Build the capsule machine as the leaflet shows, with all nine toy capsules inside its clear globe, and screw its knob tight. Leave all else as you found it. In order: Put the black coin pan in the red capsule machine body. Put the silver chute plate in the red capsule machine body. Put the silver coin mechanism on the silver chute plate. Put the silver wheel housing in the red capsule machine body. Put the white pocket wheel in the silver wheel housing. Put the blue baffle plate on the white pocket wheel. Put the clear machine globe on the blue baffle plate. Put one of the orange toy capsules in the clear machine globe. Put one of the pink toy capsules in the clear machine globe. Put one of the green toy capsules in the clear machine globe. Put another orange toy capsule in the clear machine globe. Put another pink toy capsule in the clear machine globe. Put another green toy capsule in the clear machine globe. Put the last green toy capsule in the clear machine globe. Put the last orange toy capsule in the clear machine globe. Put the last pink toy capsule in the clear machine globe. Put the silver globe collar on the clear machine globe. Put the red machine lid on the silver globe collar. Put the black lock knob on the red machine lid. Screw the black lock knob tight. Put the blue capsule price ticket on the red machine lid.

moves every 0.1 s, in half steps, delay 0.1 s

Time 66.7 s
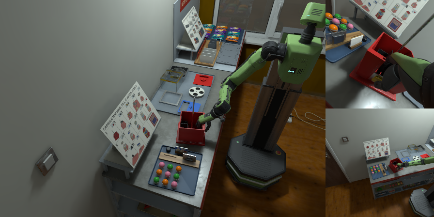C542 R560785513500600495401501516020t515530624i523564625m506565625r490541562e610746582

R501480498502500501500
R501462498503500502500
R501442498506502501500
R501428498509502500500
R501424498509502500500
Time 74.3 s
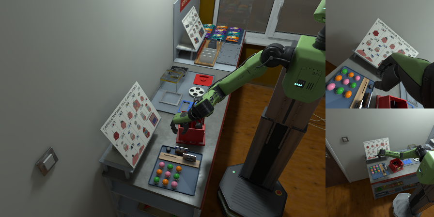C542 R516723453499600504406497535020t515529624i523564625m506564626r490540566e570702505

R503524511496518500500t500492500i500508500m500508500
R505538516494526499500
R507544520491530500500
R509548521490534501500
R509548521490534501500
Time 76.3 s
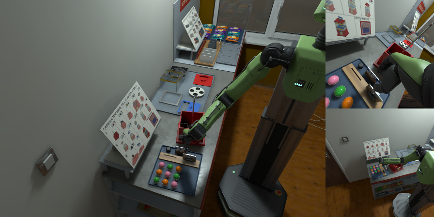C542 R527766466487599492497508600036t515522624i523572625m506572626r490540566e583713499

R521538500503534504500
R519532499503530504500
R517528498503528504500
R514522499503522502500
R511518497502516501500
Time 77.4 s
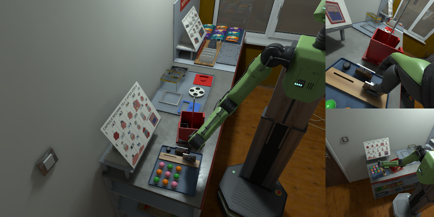C542 R533777466482598500530505595036t515522624i523572625m506572626r490540566e585714491

R505526480493494496500
R504534481494494494500
R501536489496498495500
R500534496497500496500
R501526498
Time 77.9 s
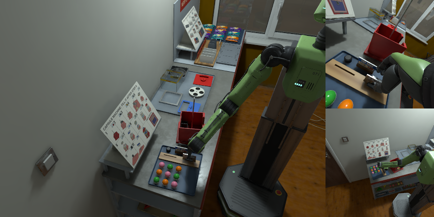C542 R534785463486599496527508596036t515522624i523572625m506572626r490540566e585713486

R500514500
hold
hold
Rt500505500i500496500m500495500
Rt500506500i500495500m500494500
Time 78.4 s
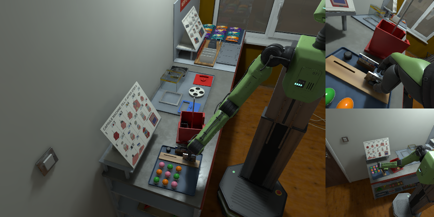C542 R534787463486599495527508596034t515523624i523571625m506571626r490540566e585713486

Ri500495500m500494500
Rt500505500i500495500m500494500
Rt500504500i500495500m500494500
Rt500504500i500495500m500494500
Rt500504500i500495500m500494499
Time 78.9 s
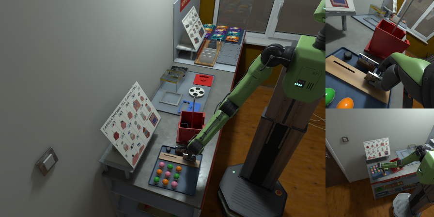C542 R534787463486599495527508596016t515530624i523563625m506561626r490540566e585713486

Rt500504500i500495500m500494499
Rt500505500i500495500m500499500
Rt500499500i500494500
Rt500506498i500497499m500496498
Rt502517494i498493497m499490496r500500498
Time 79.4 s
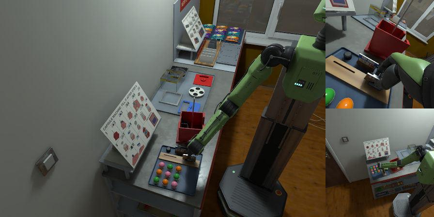C542 R534787463486599496527508596012t515531625i524557626m506558626r490540566e585713486

Rt503528489i497489495m499487494r500500497
Rt503529487i497487494m499487493r500500497
R501498498t503529488m499486493r500500497
R501488498t503528488i498486494r500500497
R501478498501500503500r500500497
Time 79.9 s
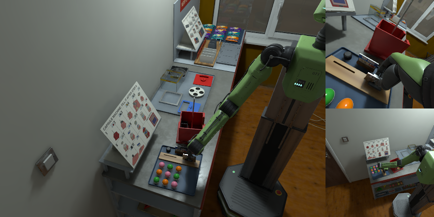C542 R534786463486599496527508596008t514534624i523557625m506558625r490541561e585713486

R499466497r500501497
R501458498501500503500
R500470500501500503500r500501497
hold
hold
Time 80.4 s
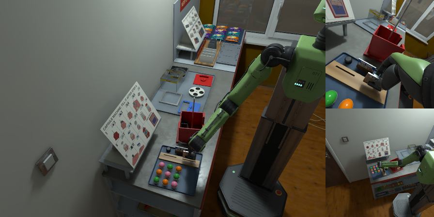C542 R534780463484599497527508596008t515534624i523558625m505558625r490542556e585714489

R501498498t504527489r500501499
hold
R500496500500498500500
R492486509501492498500
R481472521505486496500
R472460530505476496500
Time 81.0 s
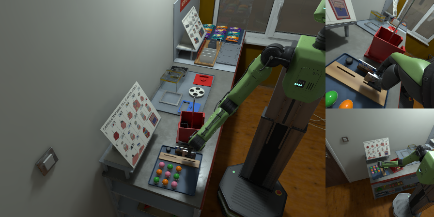C542 R532777465486599497522506597008t515534624i523557625m505557625r490543556e584713491

R468452533505470496500
R468450528504466497500
R469448522503466499500
R471450516503464499500
R472452509502464501500
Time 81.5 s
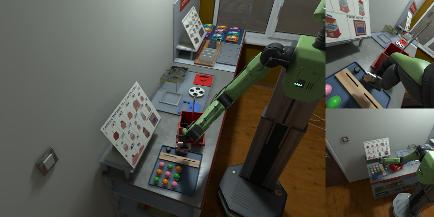C542 R524764471489599496492503600008t515534624i523557625m505557625r490543556e580711502

R474456501500464500500
R477458496500466500500
R480458491500466500500
R481458485499464502500
R481460480499464502500
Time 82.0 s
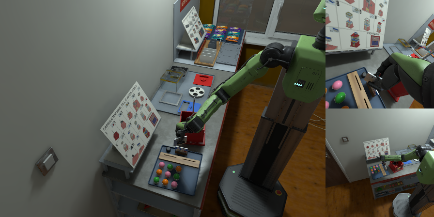C542 R518753470490599493461503592008t515534624i523557625m505557625r490543556e577708509

R483464477500464500500
R485464473500466500500t502527488
R486464467499466502500
R487466463499464502500
R486468460500464500500
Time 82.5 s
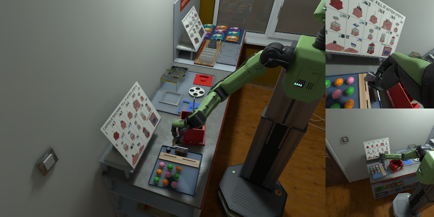C542 R514744462492599490434502575008t514534624i523557625m505557625r490543556e575706510

R488468456500466500500
R490468453500466500500
R492468449499464502500
R493470448499466502500
R495474451499470502500
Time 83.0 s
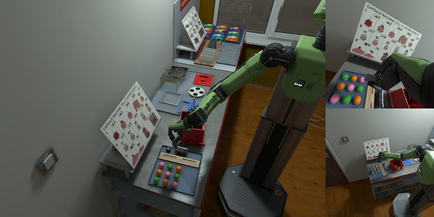C542 R511736450495599489414501550008t514534624i523557625m505557625r490543556e573705505

R496478459500474500500
R496482466502478501500
R497484473500484500500
R500490484499492502500
hold
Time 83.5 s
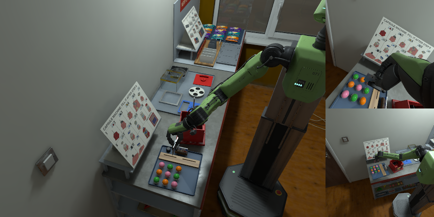C542 R510732442496599488406500535008t514534624i523557625m505557625r490543556e572705501

hold
R502500501500500500500
hold
hold
B500500505
B500500519
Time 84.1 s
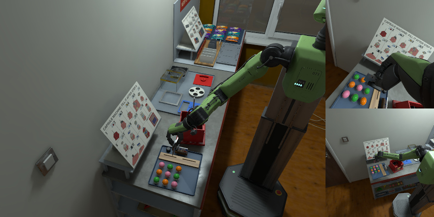C542 R510732442496599488406500535008t514534624i523557625m505557625r490543556e572705501

R501498498 B500500538
B500500552
R501498494 B500500557
B500500551
B500500536
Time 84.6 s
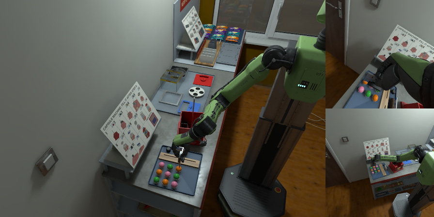C542 R519732417498599488402500520008t514534624i523557625m505557625r490543556e572705483

B499500516
R500498504 B495500502
R500498504 B487500498
R503496504500500500500 B478500498
B468500499
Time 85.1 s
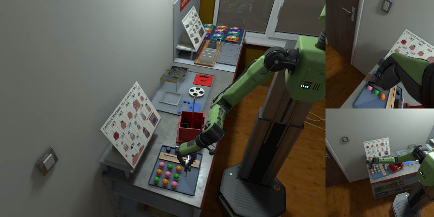C542 R523733413499599488401500515008t514534624i523557625m505558625r490543556e574705485

B459500500
B451500500
B445500500
R501498503 B439500500
B434500500
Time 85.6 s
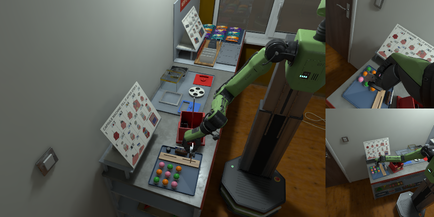C542 R532732437499599488401500516008t514534624i523557625m505558625r490543556e583705510

B431500499
B429500499
Rt502526489 B428500499
B428500500
B430500499
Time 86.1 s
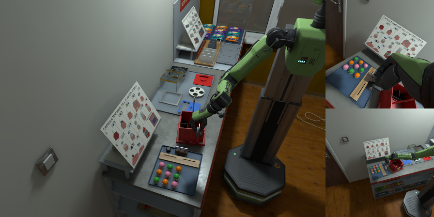C542 R545732472498599488401500516008t514534624i523557625m505557625r490543556e596705545

B434500499
B438500499
B444500500
B450500500
B458500500
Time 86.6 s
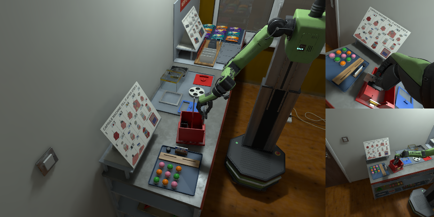C542 R556732503498599488401500516008t514534624i523557625m505557625r490543556e607705575

B466500500
B476500500
B485500500
hold
hold
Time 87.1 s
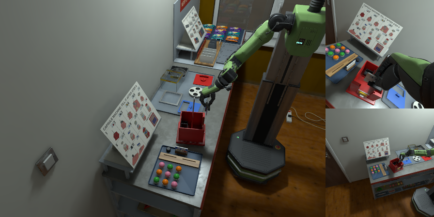C542 R561732516498599488401500516008t514534624i523557625m505557625r490543556e611705585

hold
hold
hold
hold
R502504501
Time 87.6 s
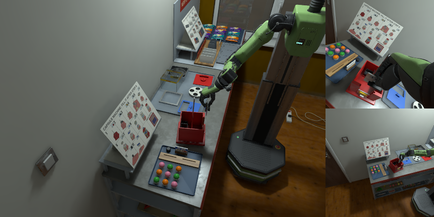C542 R561732516498599488401500516008t514534624i523557625m505557625r490543556e611705585

R501518498e500518500
R501536498e500536500
R500548500e500546500
R500550500e502546501
R503546499e500546500
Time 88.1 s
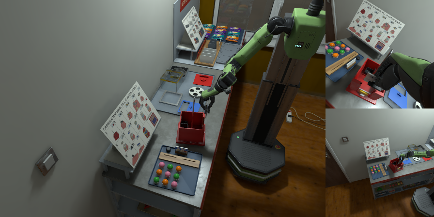C542 R561741516499599488401501516008t514534624i523557625m505557625r490543556e611714586

R503538499e498544499
R501524498e497536496
hold
hold
hold
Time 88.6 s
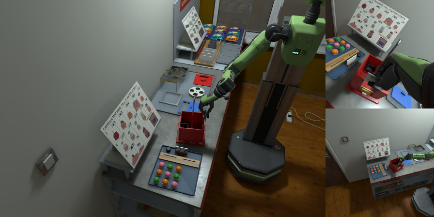C542 R561748515498599488401500516008t514534624i523557625m505557625r490543556e611721585

hold
R502500501
R500502500
R497504498503500499500
R495506497504498497500
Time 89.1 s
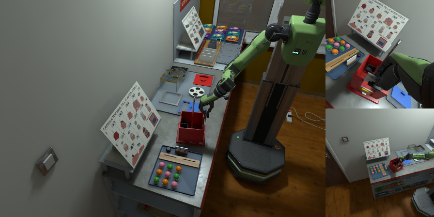C542 R561748516498599488401500516008t514534624i523557625m505557625r490543556e611721585

R496508495505498496500
R495510497505498496500
R495508497505498496500t503526490i498485494m500485492
R495508497504498497500
R495508497504498497500
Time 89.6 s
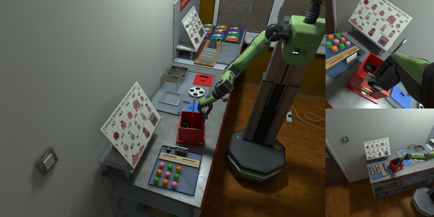C542 R559750515502600492401503514008t514534624i523557625m507557625r490543556e611720582

R497510498504498497500
R497508501
R499506502
R503502502t503528489i497488495
hold
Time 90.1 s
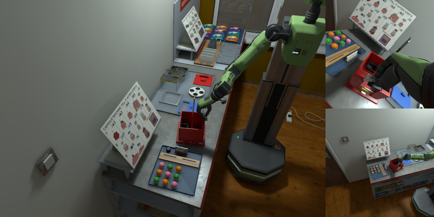C542 R558753515503600494401504513008t514533624i524556625m508557625r490543556e611720581

R499500497
hold
R504500497497500501500
hold
R501500503500500500500
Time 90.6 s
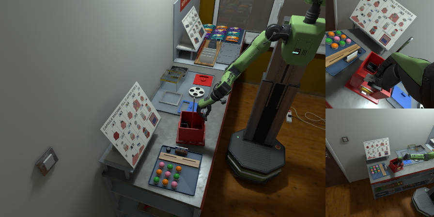C542 R559753514503600493401504513008t514534624i523557625m508557625r490543556e612721581

R498500503503500499500
R502500501
R504500497500500500500
R499500497t504527489
hold
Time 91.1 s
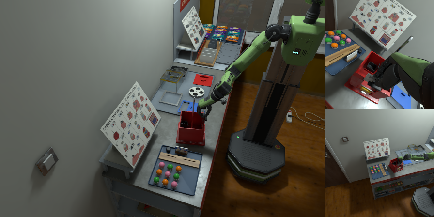C542 R559754515503600494401504513008t515534624i522557625m508557625r490543556e611721581

R501502498
R503506499498500499500
R503508502
hold
R502500501
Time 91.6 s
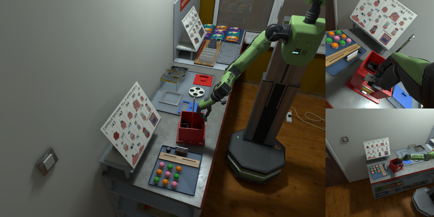C542 R559755515504600493401504513008t515533624i522557625m508557625r490543556e612721582

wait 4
R501498498
R501496498
hold
hold
hold
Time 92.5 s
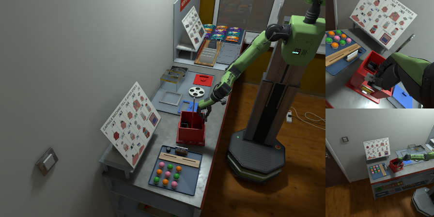C542 R559755515504600493401504513008t515533624i522557625m508557625r490543556e612721581

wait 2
R503500499
R503502499
R502504501
R500504500e500506500
R501504498e500508500
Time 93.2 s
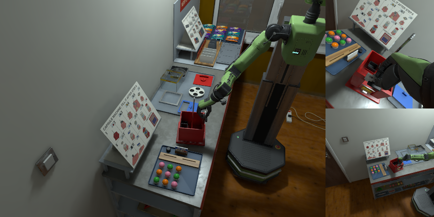C542 R559756515504600493401505513008t515533624i522557625m508557625r490543556e612721582

R501502498e500508500
R501504498e500508500
R502506501e500508500
R502506501e500510500
R501506498e500510500
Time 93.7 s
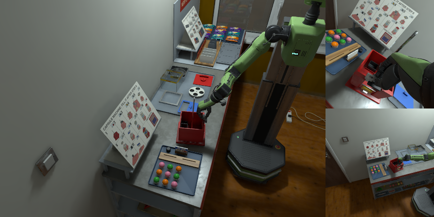C542 R559757515504600493401504513008t515533624i522557625m508557625r490543556e612723582

R501506498e500510500
R503508499e500510500
R503508499e500510500
R503510499e500512500
R503510499e500512500
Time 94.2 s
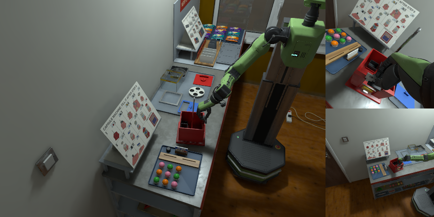C542 R558759515503600493401504513008t515534624i522557625m508557625r490543556e612726582

R503512499e502514501
R503512499e502514501
R504514497e502514501
R504514497t504527489i499488495m497484492e502512501
R504514497e502512501
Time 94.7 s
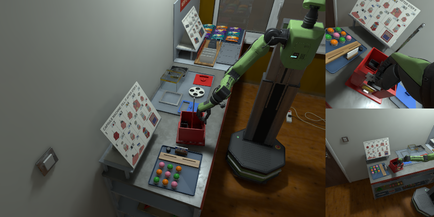C542 R558762515503600493401504514008t515534624i523557625m508557625r490543556e612729582

R503512499500500500500e500512500
R503510499m499485492e500514500
R504510497e500512500
R504510497e501510498
R504510497e503510499
